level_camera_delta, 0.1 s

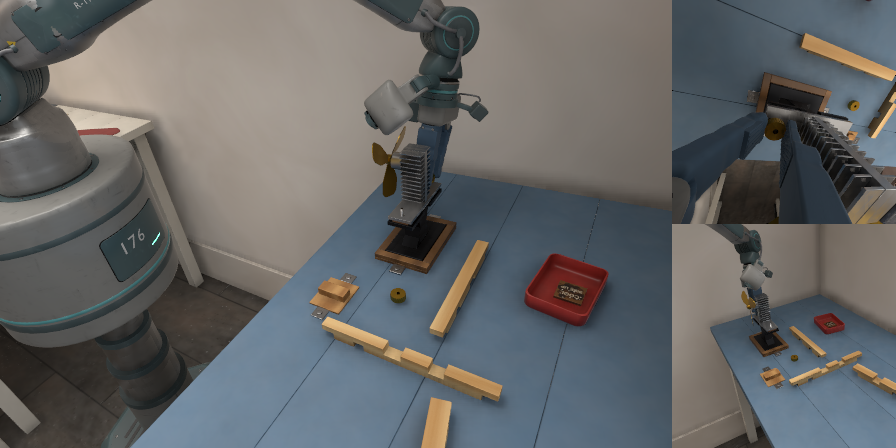R 114 418 712, -19 97 -16, -53 -24 -82, 22. Base. Camera 1340, -7 58 81, 99 12 0

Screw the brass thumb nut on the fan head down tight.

R497501504499558499487 B500500500
